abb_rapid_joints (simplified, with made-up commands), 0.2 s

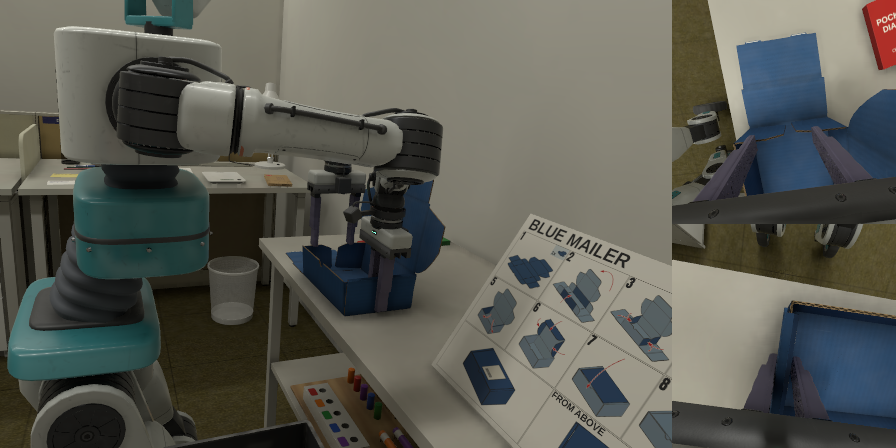R joints 85 12 -106 78 -91 71 -113, 488 -26 21, 1 2 -100, 0 100 2, 22. L joints 82 42 -90 97 84 -85 -34, 477 196 85, 0 0 -100, 100 0 0, 82. Torso joints 357. Base. Camera -11 -870 447, 41 87 -27, 91 -40 8
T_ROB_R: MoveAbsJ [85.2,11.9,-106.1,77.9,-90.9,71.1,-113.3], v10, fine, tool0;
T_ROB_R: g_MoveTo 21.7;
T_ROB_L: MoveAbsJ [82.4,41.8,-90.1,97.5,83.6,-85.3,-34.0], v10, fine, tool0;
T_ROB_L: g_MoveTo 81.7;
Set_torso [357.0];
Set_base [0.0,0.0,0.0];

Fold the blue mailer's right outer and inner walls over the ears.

T_ROB_R: MoveAbsJ [85.4,12.6,-106.0,78.3,-90.9,71.1,-113.6], v30, fine, tool0;
T_ROB_R: g_MoveTo 11.7;
T_ROB_L: MoveAbsJ [82.1,41.7,-90.3,97.1,83.6,-85.1,-34.3], v20, fine, tool0;
T_ROB_L: g_MoveTo 81.9;
Set_base [-0.1,0.0,0.0];
